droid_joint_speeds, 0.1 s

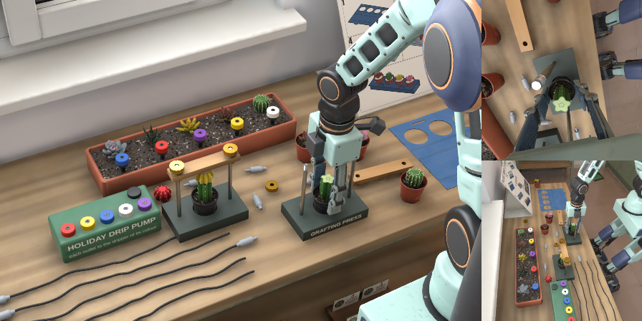R joints 14 24 18 127 -14 30 -73, 409 17 60, 1 1 -100, -100 4 -1, 53. Torso joints 291. Base. Camera -477 704 1183, 64 -36 -68, -47 -88 2

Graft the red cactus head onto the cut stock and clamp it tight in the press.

[0.00, 0.00, 0.00, 0.00, 0.00, 0.00, 0.00, 0.50, 0.000, 0.000, 0.000, 0.00]
